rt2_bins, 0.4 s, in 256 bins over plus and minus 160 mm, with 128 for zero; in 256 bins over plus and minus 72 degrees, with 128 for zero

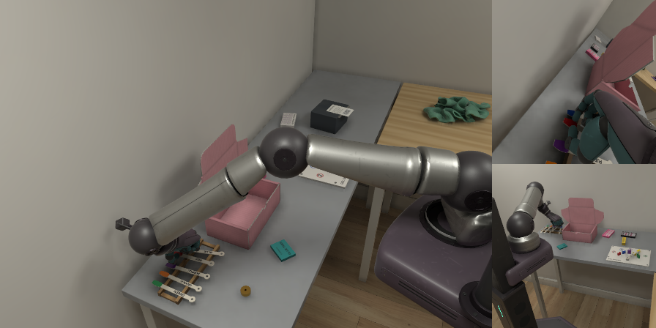R 584 352 19, 8 -1 -100, 34 -94 3, 2, tips 17 33 107, 19 58 108, 7 44 70, -9 40 62, -21 40 55. Base. Camera -85 689 840, 60 -53 -59, -69 -72 -5

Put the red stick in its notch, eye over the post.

0 128 128 137 128 128 128 255 128 128 128 128 128 128 128 128 125 127 128 125 128 128 127 128 128 128
